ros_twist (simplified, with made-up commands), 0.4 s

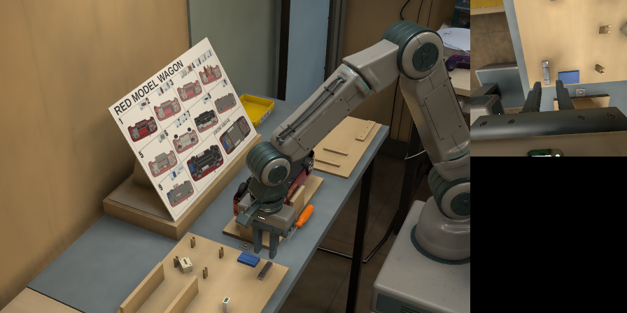R 379 334 66, 1 0 -100, 100 1 1, 24. Camera -48 1219 983, 40 -72 -57, -88 -48 -2

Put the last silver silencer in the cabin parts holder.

twist: {linear: {x: 0.102, y: -0.174, z: 0.153}, angular: {x: -0.01, y: -0.07, z: 0.00}}
gripper: {position: 0.024}
